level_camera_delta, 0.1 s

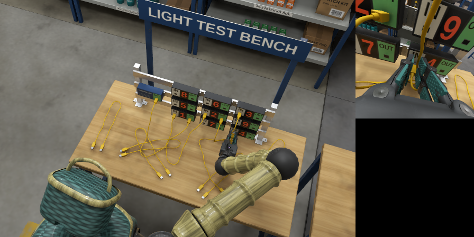R 344 1658 953, 31 30 90, 94 1 -33, 15. Base. Camera 2591, 3 84 54, 100 -3 0

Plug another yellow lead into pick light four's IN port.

R502501505500500500491 B500500500
